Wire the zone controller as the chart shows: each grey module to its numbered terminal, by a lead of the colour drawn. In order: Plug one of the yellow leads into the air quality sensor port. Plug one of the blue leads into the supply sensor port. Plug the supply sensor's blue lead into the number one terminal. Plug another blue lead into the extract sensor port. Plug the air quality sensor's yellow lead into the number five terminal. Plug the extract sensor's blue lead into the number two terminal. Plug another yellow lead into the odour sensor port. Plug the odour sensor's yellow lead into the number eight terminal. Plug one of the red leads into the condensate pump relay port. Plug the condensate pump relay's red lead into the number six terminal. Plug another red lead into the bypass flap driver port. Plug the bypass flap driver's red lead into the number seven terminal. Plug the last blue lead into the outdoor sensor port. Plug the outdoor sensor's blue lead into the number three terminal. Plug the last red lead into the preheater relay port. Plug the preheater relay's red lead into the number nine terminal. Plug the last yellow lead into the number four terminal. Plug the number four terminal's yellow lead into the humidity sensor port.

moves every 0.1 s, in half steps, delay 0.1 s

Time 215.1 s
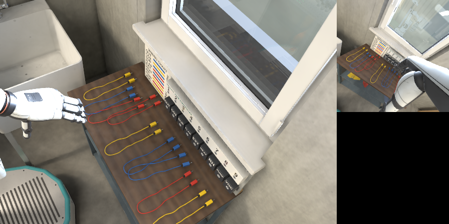C556 R422696371501600500582500557136t521485675i530648677m506649678r482650673l460647646e295626363

hold
Ri499500500m500498500
Ri497500500m500473498r500485502l500497502
Ri494500500m501437479r501441491l502469509
Ri493500499m502425446r502417458l509424494
Rm503449440r503434425l510416453
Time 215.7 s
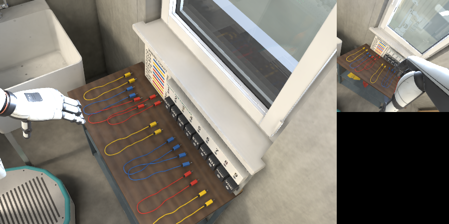C556 R422696371501600500582500557116t521484675i525648677m506596664r483603669l462623654e295626363

Rm502480460r502472437l506450436
Rm501496486r501496470l501489454
Rm500499492l500502481
Ri500502499m500500494r500500497
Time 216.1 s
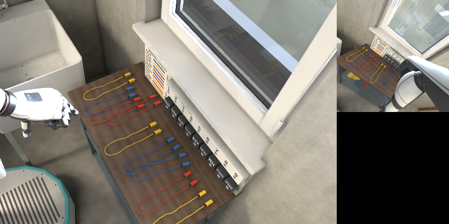C556 R422696371501600500582499557097t521484675i522643678m509562611r485557596l469554590e295626363

R500498504502502499500t500501500i500501500l501501496
R498498507502504499500t500506502i500497501m500500497r500501497l501501497
R500498504t500503501i500504499m500500499r500501500l501500499
hold
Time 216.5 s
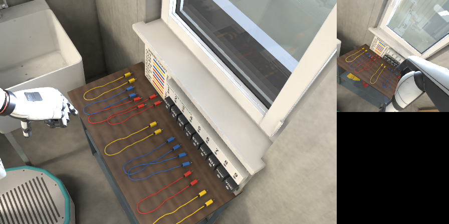C556 R421696372501600500583499555092t522488676i522640679m509562605r486557593l470556584e294626362

Rr500500501
hold
Rt500501500
R517496522504508500500t500502500i500499500
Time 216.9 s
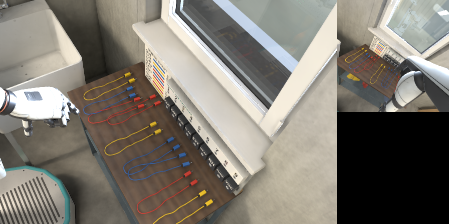C556 R422696372501600500583499555094t522488676i522644678m509562605r486557594l470555585e295626362

R543490552508518499500t500510502i500491502m500500498r500500498l500500498
R559488572512522498500t500503500i500497500m500500501r501500500l500500499
R561486577514524497500t500503501i500497501m500500501r500500501
R556486575513526495500t500508501i500491501m500500498r500500498l501501498
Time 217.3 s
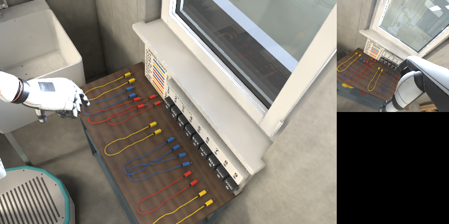C556 R433694386501600508591495542086t522494677i522639679m509562605r486557593l470555584e302624358

R546486572513526495500t500501499i500498499m500500501r499500500l500500501
R531486565515526494500t500504499i500501499m500500501r500500501
R518484559516530492500t500499499i500501499
R501484555517532494500t500503500i500496500
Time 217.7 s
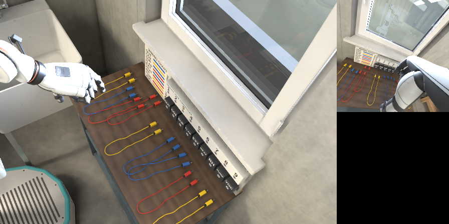C556 R441691401507598517597490521078t522499677i522636678m509562606r486557594l469555585e306624355

R487486550517532494500t500504500l501500500
R478486544517532494500t499509500i499493500
R476486543518530496500t499503500i499496500
R476486543516530498500t500506500i500493500
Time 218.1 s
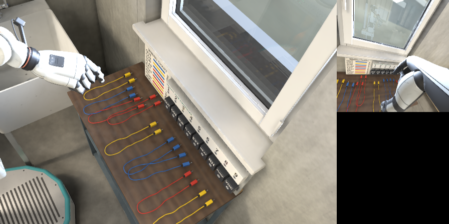C556 R438687411515595527599485496068t521506677i521628678m509562606r486557594l470555585e301625350

R476488543516530498500t500503500i500497500
R474488544516532496500t500508500i500493500
R474486544516532496500t500501500i500498500
R475486546516532498500t501509500i501490500m500500497r500500497l500501497
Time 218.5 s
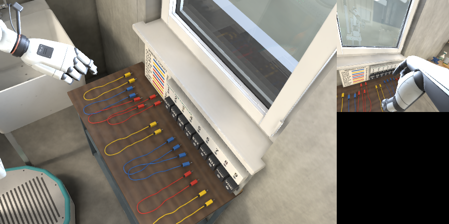C556 R433684422526591533594484471059t521511677i521621678m509562606r486557594l470555585e302625344

R476490545517532500500t500502500i500498500m501500500r499500500l501500500
R475490546516532498500t500506500i500494500m500500501r500500501l500500501
R475488546516530498500t500508500i500496500
R475488546517530500500t500510500i500490500
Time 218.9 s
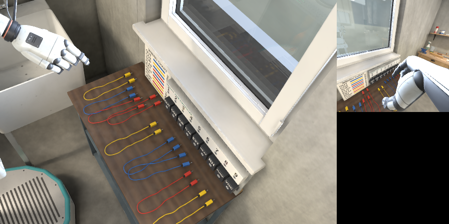C556 R428681432537585537584487447048t522519677i521614678m509562605r486557594l470555585e309624343

R475490546515532501500t500508500i500495500
R475490546515532499500t500508500i500494500
R475490548516532498500t500503500i500494500
R475490548517530500500t500504500i500494500
